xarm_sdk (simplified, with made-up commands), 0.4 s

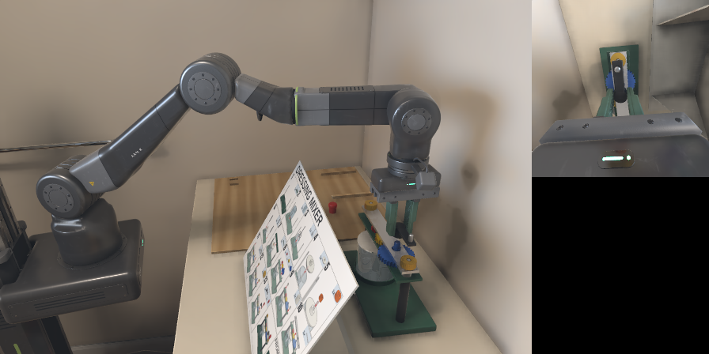R 705 -340 202, 0 0 -100, -99 14 0, 23. Base. Camera 332 -893 632, 19 88 -44, 97 -23 -5
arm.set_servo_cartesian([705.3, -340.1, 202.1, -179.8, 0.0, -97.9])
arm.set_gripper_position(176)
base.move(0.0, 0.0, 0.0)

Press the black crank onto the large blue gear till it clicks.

arm.set_servo_cartesian([705.7, -340.2, 192.4, -179.8, 0.0, -97.9])
arm.set_gripper_position(75)
base.move(-0.2, 0.0, 0.0)
